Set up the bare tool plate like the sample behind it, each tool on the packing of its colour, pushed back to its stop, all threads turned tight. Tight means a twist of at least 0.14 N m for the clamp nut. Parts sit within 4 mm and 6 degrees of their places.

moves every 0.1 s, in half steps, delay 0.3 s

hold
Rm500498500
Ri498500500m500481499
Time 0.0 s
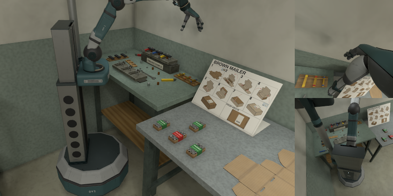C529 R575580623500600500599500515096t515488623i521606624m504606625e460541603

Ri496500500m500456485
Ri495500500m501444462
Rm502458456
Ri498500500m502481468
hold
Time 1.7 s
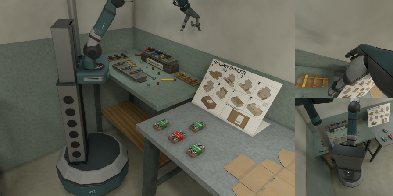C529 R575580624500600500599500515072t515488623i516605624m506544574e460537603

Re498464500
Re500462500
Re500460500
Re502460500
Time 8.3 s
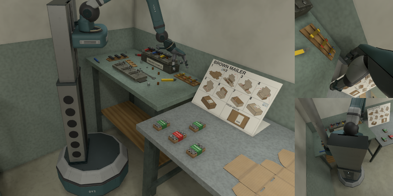C529 R559634592518593467591497541057t515498624i515596625m506544575e490504595

R435498414504526500500
R435498412504526502500
R435498412504528502500
R433496412504530500500
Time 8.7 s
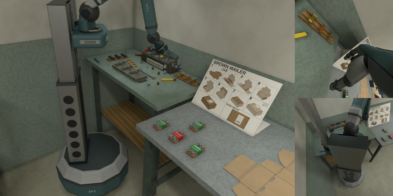C529 R545634575511594468597497524057t515498624i515596625m506544575e485500586

R435496412504530500500
R435496412504530500500
R435498414502530500500
R441496422502528500500
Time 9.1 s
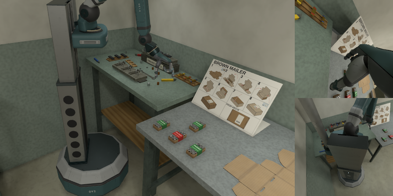C529 R531633557504595469600497503057t515498624i515596625m506544575e480497576

R446496430502524500500
R456498441502520500500
R463500452502518500500
R474500466502512500500
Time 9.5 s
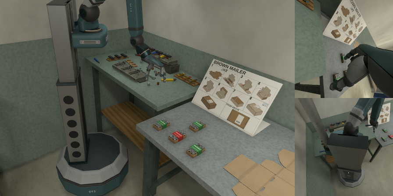C529 R518633540498596472598497481057t515498624i515596625m506544575e474496566

R481498477500508500500
R491498487
hold
hold
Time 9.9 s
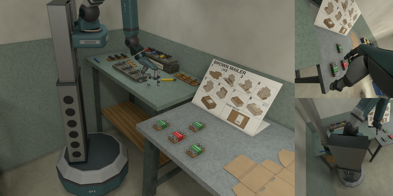C529 R510632531495596474595497468057t515498624i515596625m506544575e470495561

hold
B500500502
B500500507
B500500514
B500500522
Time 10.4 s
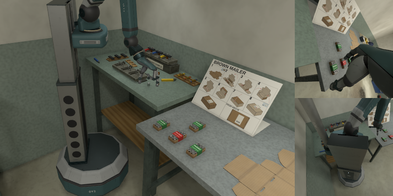C529 R509632529494596474594497467057t515498624i515596625m506544575e469495560

B500500530
B500500537
R500500502 B499500544
B499500550
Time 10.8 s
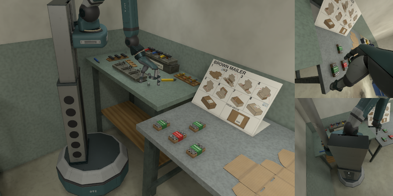C529 R512632533495596474596497471057t515498624i515596625m506544575e470495563

B499500556
B500500561
B500500566
B500500571
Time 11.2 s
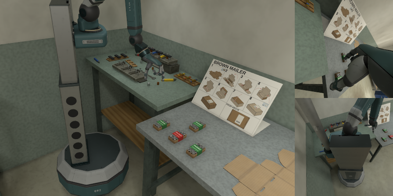C529 R518632547499596473598497483057t515498624i515596625m506544575e474495571

R500500502 B499500574
B499500578
B499500581
B499500584
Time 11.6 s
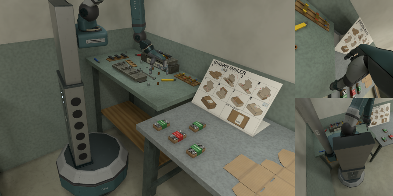C529 R526632569504596474600497502057t515498624i515596625m506544575e477495584

B499500584
B500500585
B500500586
B499500585
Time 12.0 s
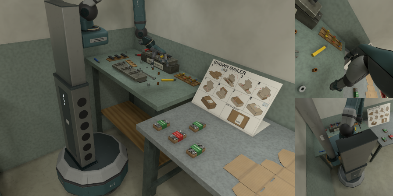C529 R528632598510596475596497526057t515498624i515596625m506544575e477495601

B499500584
B499500581
B499500578
B499500575
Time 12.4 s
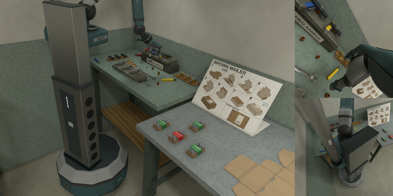C529 R523632629516596479587497550057t515498624i515596625m506544575e473495619

B500500571
B500500567
B500500561
B499500556
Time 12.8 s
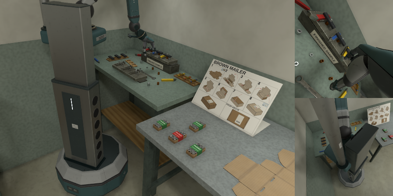C529 R511632655520596483573497569057t515498624i515596625m506544575e465495633

B499500550
R500500500 B500500544
R502500500 B500500536
B500500529
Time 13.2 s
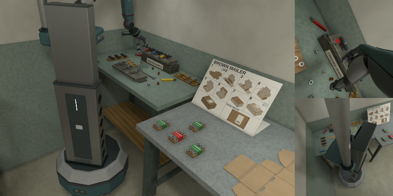C529 R498632673523596487559497581057t515498624i515596625m506544575e457495644

B500500522
B500500515
R500500500 B499500507
B496500504
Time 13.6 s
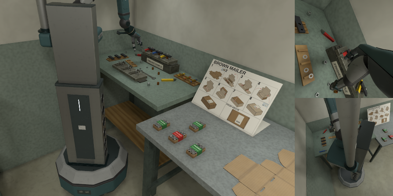C529 R489632683525596490549497587057t515498624i515596625m506544575e451495649

B488500508
B476500517
B465499525
B455499533
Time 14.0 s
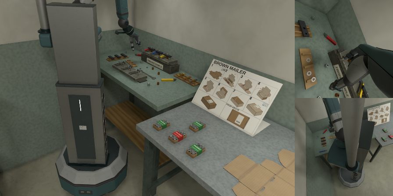C529 R486632685525596490547497588057t515498624i515596625m506544575e449495650

B447498538
B440498542
B436497545
B433497546
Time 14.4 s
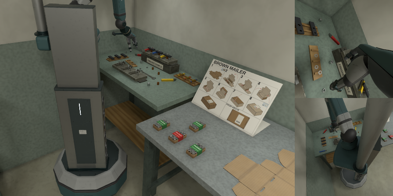C529 R480632676525596492541497591057t515498624i515596625m506544575e446495639

R498500500 B433497547
B434497545
B438497543
B444498538
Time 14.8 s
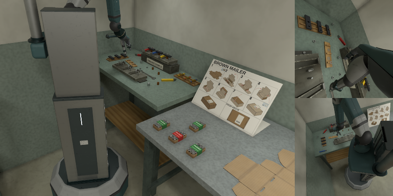C529 R470632659526596496528497596057t515498624i515596625m506544575e441495617

B451498533
R502500502 B461499527
B471499520
B483499512
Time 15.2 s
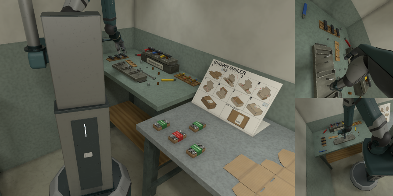C529 R463632640527596499515497599057t515498624i515596625m506544575e439495595

hold
R500502502
hold
hold
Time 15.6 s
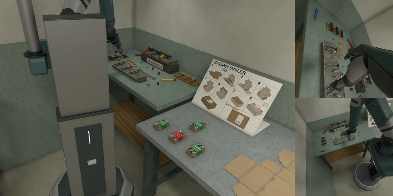C529 R460632630527596501509497600057t515498624i515596625m506544575e440495584

hold
hold
R500500502
hold
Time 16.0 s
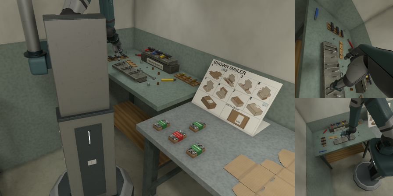C529 R460632630527596501509497600057t515498624i515596625m506544575e440495584

hold
R500498500 B500500500
R500490500
R506480498500502500500
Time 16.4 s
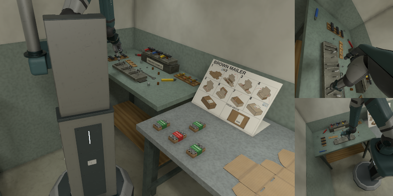C529 R460632630527596501509497600057t515498624i515596625m506544575e440495584

R530482498500508502500
R556492498500516502500
R578508497500522502500
R594518496500524504500
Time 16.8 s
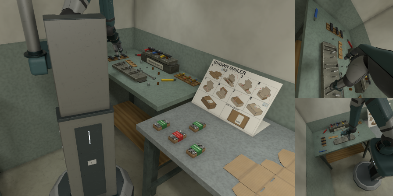C529 R461630630527596501509497600057t515498624i515596625m506544575e439493582

R601522494502526504500
R605522493502526502500
R605522493502524502500
R605522493502524502500
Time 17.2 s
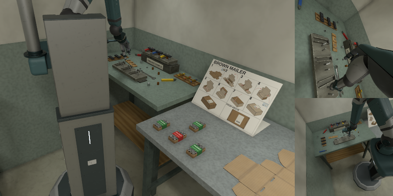C529 R476631630524597497524497597057t515498624i515596625m506544575e447495580

R603522492502522502500
R603522490502522502500
R605522493502520502500
R603522492502520502500
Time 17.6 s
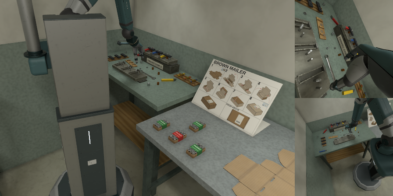C529 R497636629521598494541497591057t515498624i515596625m506544575e458502580

R603522490502520504500
R603522490502518502500
R603522492502516502500
R601524492502516502500
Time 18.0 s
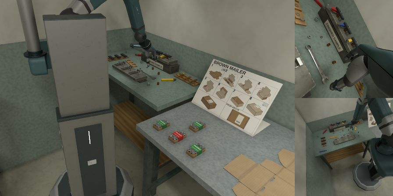C529 R519641627517598492555497584057t515498624i515596625m506544575e468510578

R601524492502516502500
R601522492504516502500
R601520492504516502500
R599522492502514502500
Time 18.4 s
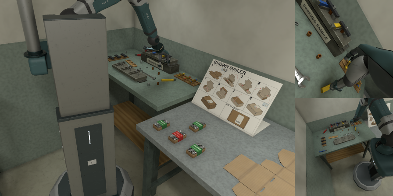C529 R540646626513599491566498575057t515498624i515596625m506544575e478521576

R589520494502512500500
R578518495502510500500
R564514496502508500500
R550512495502508500500
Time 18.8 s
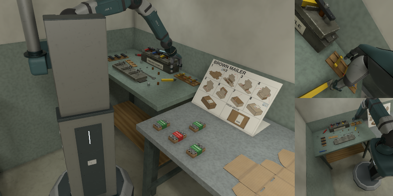C529 R562651624509599491574499567057t515498624i515596625m506544575e485536573

R536508496
R524504498
R512500499502502498500
hold
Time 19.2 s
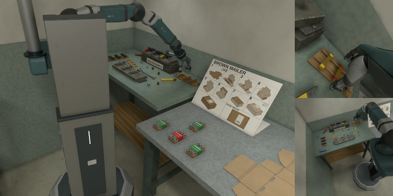C529 R576654623507599492578499562057t515498624i515596625m506544575e489550571

R500500500500500500500
hold
hold
R500508496t500501500i500499500
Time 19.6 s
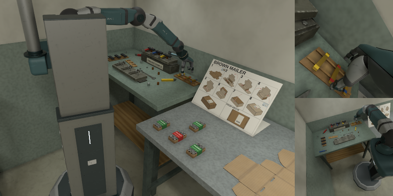C529 R579655623508599492579498561057t515498624i515596625m506544575e490554570

R502518492500502500500
R502528492
R502532494
R502526496
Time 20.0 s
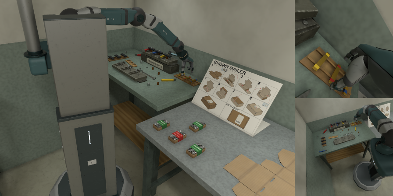C529 R579655623508599492579499561057t515498624i515596625m506544575e490555570

R500518498
R500510500
hold
hold
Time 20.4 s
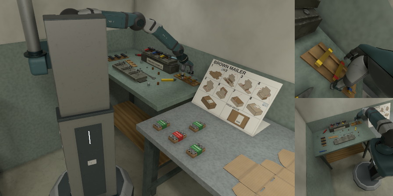C529 R580661622507599492580499560055t515499624i515595625m506544575e490561570

hold
Rt500512500i500488500
hold
Rt500501500i500499500
Rt500503500i500497500m500500498
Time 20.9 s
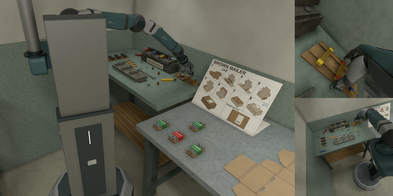C529 R580663622507599492580499560055t515499624i515595625m506544575e490563570

Rt500508500i500492500m500500497
Rt500510500i500490500m500500497
Rt500510500i500491500m500500497
Ri501491500m500500497
Rm500500497
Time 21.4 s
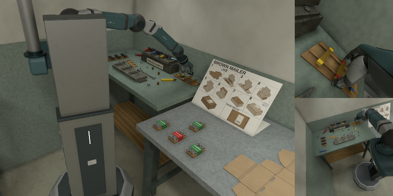C529 R580663622507599492580499560045t515506625i515587625m506544573e490563570

Rm500500497
hold
Rt501510500m500500497
hold
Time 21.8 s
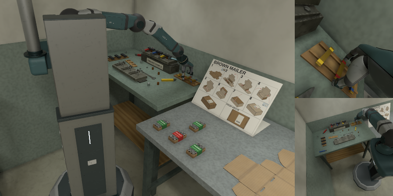C529 R580663622507599492580499560044t515506625i515587625m506544569e490563570

Rm500500497
hold
R498492498
R496482498m500501498
R484472493
R461468484502502500500
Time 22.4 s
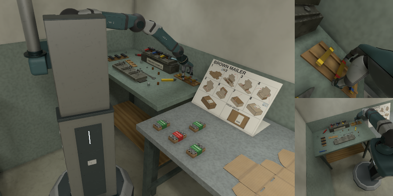C529 R580663622507599492580499560044t515507625i516587625m506544564e490563570

R438468472
R418472463
R406474458500500502500
R403476456502502504500
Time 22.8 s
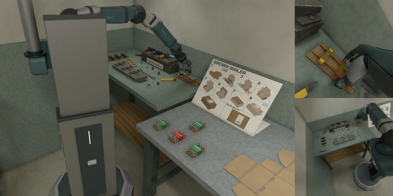C529 R574657619508599493580498560044t515507625i516587625m506545563e490551570

R401476456
R402478458
R402478458500500502500
R402478458
